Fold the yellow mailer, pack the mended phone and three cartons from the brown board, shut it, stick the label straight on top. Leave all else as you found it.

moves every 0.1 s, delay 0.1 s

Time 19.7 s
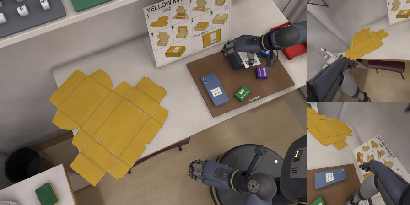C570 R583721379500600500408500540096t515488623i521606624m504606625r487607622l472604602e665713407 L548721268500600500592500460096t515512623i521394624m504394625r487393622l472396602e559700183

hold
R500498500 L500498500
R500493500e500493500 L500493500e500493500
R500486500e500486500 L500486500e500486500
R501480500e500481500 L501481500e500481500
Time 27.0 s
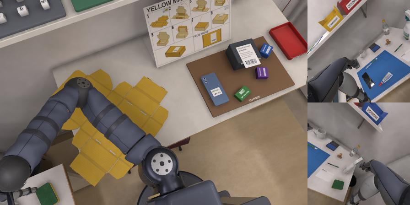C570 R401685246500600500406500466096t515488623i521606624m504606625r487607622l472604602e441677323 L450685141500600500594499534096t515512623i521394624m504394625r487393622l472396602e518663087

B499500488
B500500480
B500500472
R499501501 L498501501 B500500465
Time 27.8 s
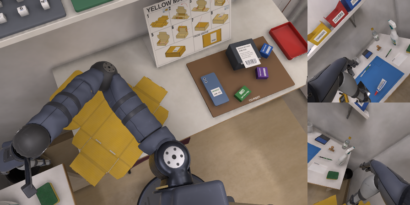C570 R408684270500600500401500483096t515488623i521606624m504606625r487607622l472604602e458677337 L438685158500600500599500517096t515512623i521394624m504394625r487393622l472396602e497663092

L499500501 B500500436
B500500432
R501500501 B500500428
B500500424
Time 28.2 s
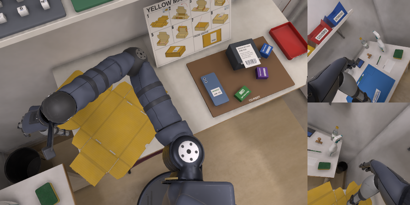C570 R420685295500600500400500503096t515488623i521606624m504606625r487607622l472604602e482677350 L427685180500600500600500497096t515512623i521394624m504394625r487393622l472396602e473663102

B500500421
B500500419
B500500418
B500500417
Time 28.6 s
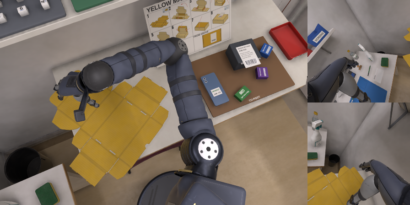C570 R442685322500600500404500527096t515488623i521606624m504606625r487607622l472604602e515677359 L421685208500600500596500473096t515512623i521394624m504394625r487393622l472396602e446663121

B500500417
B500500418
B500500420
B500500421
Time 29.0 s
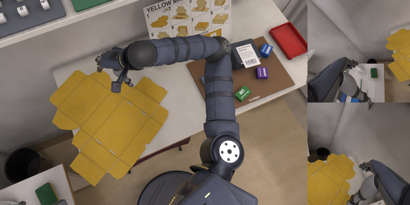C570 R470685343500600500414500551096t515488623i521606624m504606625r487607622l472604602e550677361 L421685237500600500586500450096t515512623i521394624m504394625r487393622l472396602e424663147

B500500424
B500500428
B500500432
B500500436
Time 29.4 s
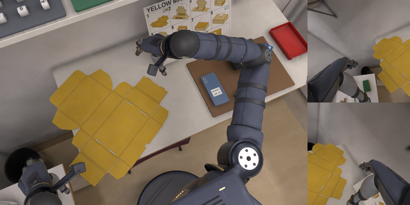C570 R500685355500600500427500569096t515488623i521606624m504606625r487607622l472604602e582677354 L428685264500600500573500431096t515512623i521394624m504394625r487393622l472396602e410663176

B500500441
B500500447
R499500499 B500500453
B500500459
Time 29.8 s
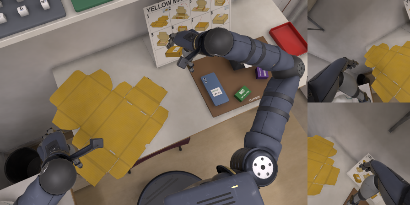C570 R524685360500600500441500580096t515488623i521606624m504606625r487607622l472604602e606677344 L437685282500600500560500420096t515512623i521394624m504394625r487393622l472396602e404663200

B500500466
L499500499 B500500474
B500500481
B500500488
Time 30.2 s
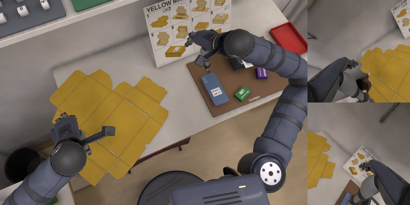C570 R537685360500600500449500586096t515488623i521606624m504606625r487607622l472604602e618677336 L443685292500600500552500414096t515512623i521394624m504394625r487393622l472396602e402663214

R498499500 L499500499
hold
hold
R500500499
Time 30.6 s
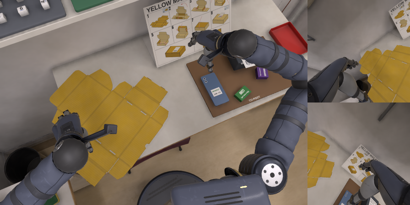C570 R538684360500600500450500587096t515488623i521606624m504606625r487607622l472604602e620677335 L444685293500600500550500414096t515512623i521394624m504394625r487393622l472396602e402663217

hold
hold
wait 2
Rm500499500
Ri498500500m500485500r500492501l500499501
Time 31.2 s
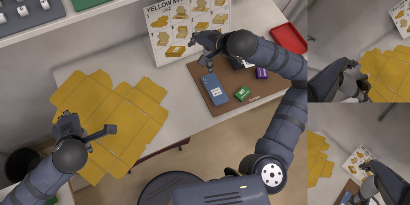C570 R538684360500600500450500587096t515488623i521606624m504606625r487607622l472604602e620677335 L444685293500600500550500414096t515512623i521394624m504394625r487393622l472396602e402663217

Ri496500500m500453485r500462496l502480507
Ri495500500m501445465r502437471l505448498
Rm502458453r502447450l507438471
Ri498500500m502482464r502474451l505459452
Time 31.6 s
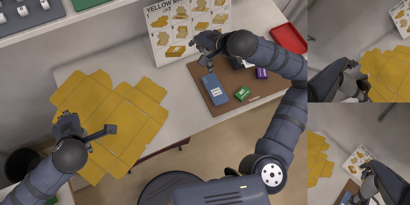C570 R538684360500600500450500587076t515488623i517605624m505553601r488553606l475565607e620677335 L444685293500600500550500414096t515512623i521394624m504394625r487393622l472396602e402663217

Rr501495473l502486462
Rl500500482
hold
Rt500508501i500492501r500501498 L509507502501506500500
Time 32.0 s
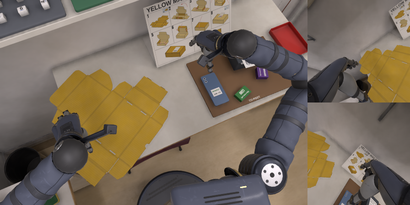C570 R538684360500600500450500587071t515488623i516605624m506543575r490540568l478538561e620677335 L444685293500600500550500414096t515512623i521394624m504394625r487393622l472396602e402663217

Rt500512501i500489501 L524520505503516501500
R491509502499498500500t500513501i500487501 L534530506505523502500
R475526506499494499500t500511497i499487491 L536533507505525501500
R462539508498490498500t500511491i500486486 L536533508505526501500
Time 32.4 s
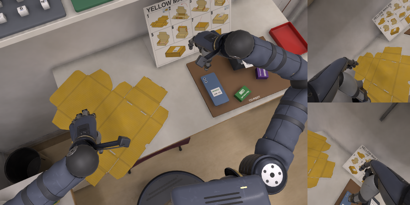C570 R536687361500600499448501585052t515501624i515592625m506543575r490541566l478539560e620677335 L455695295498600505527505404096t515512623i521394624m504394625r487393622l472396602e401667219

R459542509498490498500t501513483i501489484 L536533508505526501500
R460542509498490498500i500497492 L536533508506526501500e499517511
R461541508498490498500i500498496 L537532507506526501500
R461541508498490498500t499501500i500499500l501501499 L537532507505526501500
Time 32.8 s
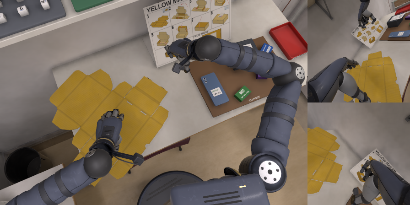C570 R518706364505600496435506576031t517515608i516579609m506543575r490541566l478539560e609683341 L471709299500599513488513402096t515512623i521394624m504394625r487393622l472396602e401675224

R460542508498490498500t499505500i501494497m500500498r500500498l501501498e470513510 L537533507505526501500
R459542509498490499500t499502500i500499500m500500499r500499500l500500499 L536533508506525501500
R459541509499490499500t501505497i501496498m500500498r500500499l500500499 L536533508506525501500
R461541508499490499500t500498499i499503501m500500501r500500501l500500501 L536533508505526501500
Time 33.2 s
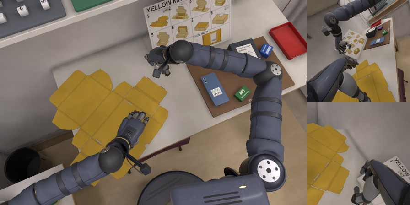C570 R500724368509599493425511565026t516518608i516575608m506543573r490540565l479539559e595689345 L487723303504598520451519415096t515512623i521394624m504394625r487393622l472396602e402685233

R461541508498490499500i500502500r500500501 L536533508505525501500e510520524
R465542508498491499500 L531535507505522501500e510518521
R472542506499493499500i500501500 L523538505504517500500
R482542504500495499500 L515539503503511500500
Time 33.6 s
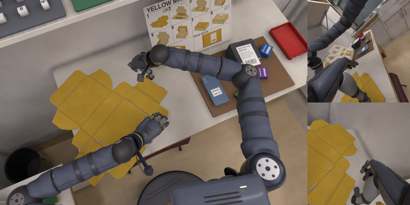C570 R485743371513599492417515553028t516517607i516577608m506543574r490540566l479539560e579697347 L501738306509597524425523438096t515512623i521394624m504394625r487393622l472396602e406694243

R490540502 L508538502501505500500
R497539501 L503537501500502500500
R500539501 L501536500
R500530500 L500528499
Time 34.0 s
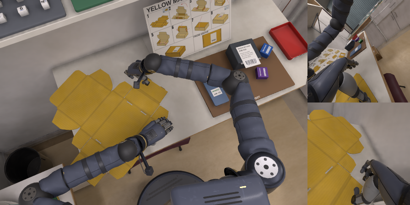C570 R481761372514599492415516550029t516516607i516577608m506543574r490540566l479539560e573706345 L504755307511596525420524445096t515512623i521394624m504394625r487393622l472396602e409704245

R500514499 L499513500
R500502500e501499500
Re500496501
hold
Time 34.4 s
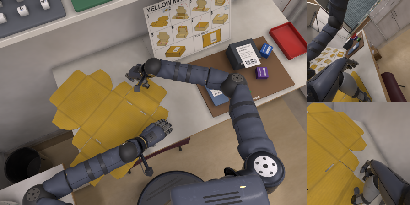C570 R481766372514599492415516550029t516516607i516577608m506543574r490540566l479539560e573709344 L504760307511596525420524445096t515512623i521394624m504394625r487393622l472396602e410709244

hold
R499506499 L499506499
R499512497500499500500 L499513497
R499514497 L499515498
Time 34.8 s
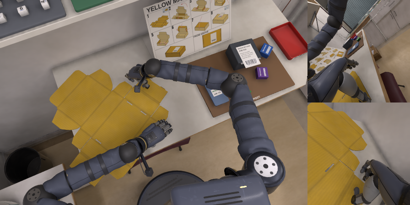C570 R481768371514599492415516550029t516516607i516577608m506543574r490540566l479539560e573709344 L504762307511596525420524444096t515512623i521394624m504394625r487393622l472396602e410710244

R500511499 L499512500
R501506500 L500507500
R501502500 L500502500
hold
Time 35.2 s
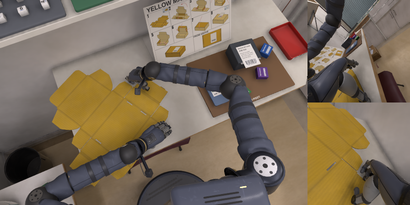C570 R481772371514599492415516550029t516516607i516577608m506543574r490540566l479539560e572711344 L504766307511596525420524444096t515512623i521394624m504394625r487393622l472396602e410713243

hold
R502501498 L497501502
R505501497 L495500504
R507501497500501500500i500501500 L495500502
R508501497500503500500 L496501499
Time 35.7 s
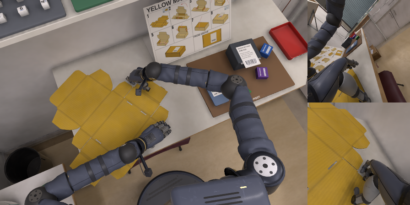C570 R482772370513599492415515550029t516516607i516577607m506543574r490540566l479539560e574712344 L503766307511596525420523444096t516512623i521394624m504394625r487393622l472396602e410712243

R511500497500504500500 L496501496
R513500495500504499500 L495501494
R515501494499505499500 L495501493
R517501493499506500500 L494501492
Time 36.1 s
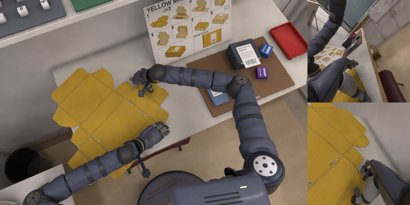C570 R486772369513599492417515554029t516516607i516579607m506543574r490540566l479539560e579712344 L501766306511596525420523444096t515511623i521394624m504394625r487393622l472396602e409712241

R519501493500507500500i499499501 L492501492t500502499
R519501491500507500500 L492501492
R518501490500506500500i500498501 L491501492
R518501489499506499500i500498500 L491501493e494493490
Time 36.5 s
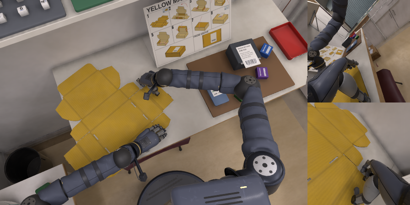C570 R494772365512599491423515562029t516516607i516579608m506543574r490540566l479539560e587712343 L498766303511596525420523444096t515511623i521394624m504394625r487393622l472396602e406711236

R517501489499507499500i500498500 L491501494t500502500
R515501490500506500500 L491501495
R514501490500505500500e512498498 L491501496
R512501491499505499500e510497499 L492501496
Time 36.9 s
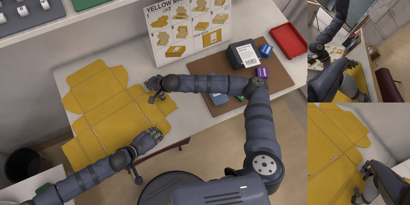C570 R501772361510599490429515569029t516516607i516578608m506543574r490540566l479539560e594712342 L494766300511596525420523444096t516513623i521394624m504394625r487393622l472396602e404708232

R508501492499504499500 L494501497
R506501494500503499500 L496501498
Ri500499500
R501501499
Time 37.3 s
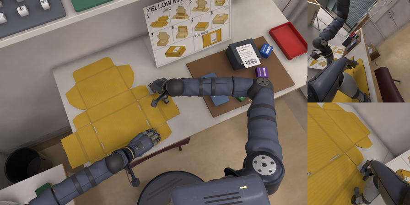C570 R505772358510599489434515574029t516516607i516578608m506543574r490540566l479539560e597712341 L492766298511596525420523444096t516513623i521394624m504394625r487393622l472396602e403706230

Lt499500499
hold
R499499501
R496494507 Lt499497501
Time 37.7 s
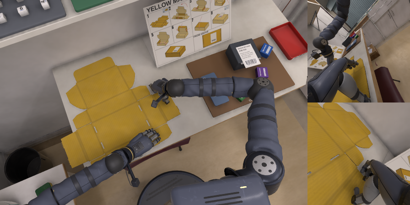C570 R506772357511599489434515574029t516516607i516577607m506543574r490540566l479539560e597712341 L492766298511596525420523444096t515513622i521394624m504394625r487393622l472396602e403706230

R491487515 Lt499496502
R482481524500500501500i500501500 Lt500494502
R472478532501500501500 L499500501t500493502
R464485536501499501500 L500496500
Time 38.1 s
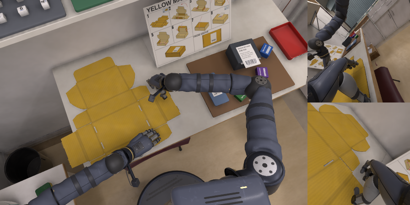C570 R501767363510599489434515574028t516516607i516577608m506543574r490540566l479539560e593710343 L492766298511596524420523444096t515512623i521394624m504394625r487393622l472396602e403706230

R459493537502499502500e456495505 L500490501
R458498537502499502500e453495502 L494484511500501502500t500502500
R458498536502499502500 L487483522500503505500t500505499
R458498536503499502500 L482490531499505508500
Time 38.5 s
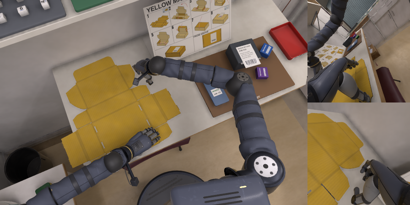C570 R484763379509599490433513573029t516516607i516578608m506543574r490540566l479539560e574708345 L490762300510596525420522445096t515507624i521394624m504394625r487393622l472396602e403702231

R460500536 L480498535497506510500
R466504530502500501500 L481504531497505510500
R473509523502500502500 L485507525498504508500t500501500
R482509515 L490507516499503506500
